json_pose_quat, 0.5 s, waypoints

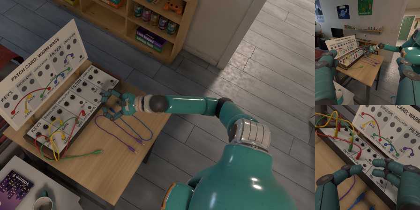R 531 -294 117, 91 20 -37, 38 -77 51, 18, tips 0 -18 130, 12 17 131, -12 17 131. L 326 207 350, 28 -96 -7, -96 -28 -2, 126, tips 0 75 145, 12 -74 147, -12 -74 147. Base. Camera 286 175 1071, 3 -51 -86, -93 -33 15
{"right": {"position": [0.531, -0.294, 0.117], "rotation": [0.100, 0.762, 0.322, 0.553], "gripper": 0.018, "thumb": [0.000, -0.018, 0.130], "index": [0.012, 0.017, 0.131], "middle": [-0.012, 0.017, 0.131]}, "left": {"position": [0.326, 0.207, 0.350], "rotation": [0.403, 0.581, -0.444, 0.551], "gripper": 0.126, "thumb": [0.000, 0.075, 0.145], "index": [0.012, -0.074, 0.147], "middle": [-0.012, -0.074, 0.147]}, "base": [0.000, 0.000, 0.000]}

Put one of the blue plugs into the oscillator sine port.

{"right": {"position": [0.519, -0.314, 0.113], "rotation": [0.191, 0.663, 0.654, 0.310], "thumb": [0.000, -0.019, 0.130]}}
